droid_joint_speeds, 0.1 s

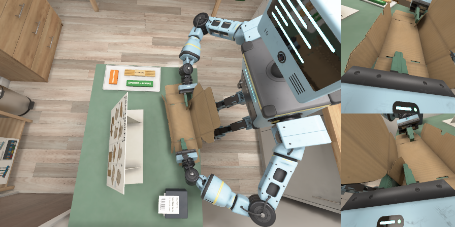R joints 82 51 -86 116 -51 24 -75, 395 -32 884, 0 95 -31, 100 0 1, 29. L joints 87 60 -85 96 -33 48 -94, 476 178 866, 1 -91 -41, -100 -1 -1, 0. Torso joints 415. Base. Camera 607 261 1770, -9 -27 -96, -99 15 5

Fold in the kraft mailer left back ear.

[0.00, 0.00, 0.00, 0.00, 0.00, 0.00, 0.00, 1.00, 0.00, 0.00, 0.00, 0.00, 0.00, 0.00, 0.00, 1.00, 0.000, 0.000, 0.000, 0.00]
